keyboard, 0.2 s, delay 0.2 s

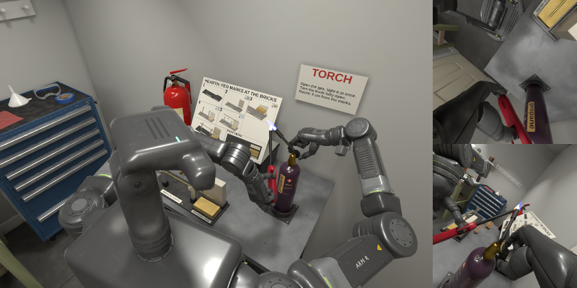R 272 580 693, -31 93 18, -75 -35 55, 13, tips 15 28 123, 15 67 125, 7 45 62, -10 43 55, -22 42 50. L 173 645 585, 76 44 47, 11 -81 57, 79, tips 16 -2 125, 23 -95 126, 6 -96 126, -10 -43 56, -22 -42 51. Base. Camera 867, -1 61 79, 100 2 0

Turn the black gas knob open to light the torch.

R> d1 i8 j11 x13 L> x15
